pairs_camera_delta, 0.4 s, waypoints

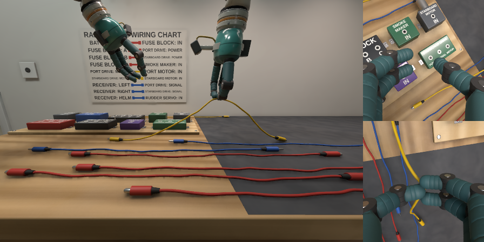R 97 -55 313, -5 93 36, 8 -35 93, 0, tips 0 -7 130, 12 4 131, -12 4 131. L -140 -153 393, 47 72 50, 78 -8 -62, 26, tips 0 22 146, 12 -21 147, -12 -21 147. Base. Head 0 13. Camera 125, 0 -98 -22

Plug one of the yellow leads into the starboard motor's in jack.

R: position x=+6 y=-143 z=-31 rotation rx=+13.1 ry=-1.1 rz=+4.4 grip=+1 thumb thumb_x=+0 thumb_y=+5 thumb_z=-3 index index_x=+0 index_y=-4 index_z=-2 middle middle_x=+0 middle_y=-3 middle_z=-2 | L: position x=+0 y=+0 z=+0 grip=+1 thumb thumb_x=+0 thumb_y=+1 thumb_z=+0 index index_x=+0 index_y=+0 index_z=+1 middle middle_x=+0 middle_y=+0 middle_z=+1 | base forward=+0 left=+0 turn_left=+0.0
